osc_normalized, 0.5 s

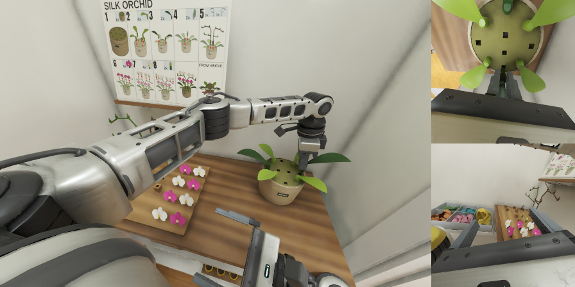R 202 125 180, -24 97 2, 89 21 42, 110. L 578 13 166, 3 -17 -99, 98 20 0, 14. Base. Head 35 36. Camera 111 50 518, 66 47 -59, 58 -82 0

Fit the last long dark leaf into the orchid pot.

[0.000, 0.000, 0.000, 0.000, 0.000, 0.000, -1.00, 0.007, 0.007, -0.051, 0.004, 0.019, -0.014, 1.00, 0.000, 0.000, 0.000, 0.000, 0.000]
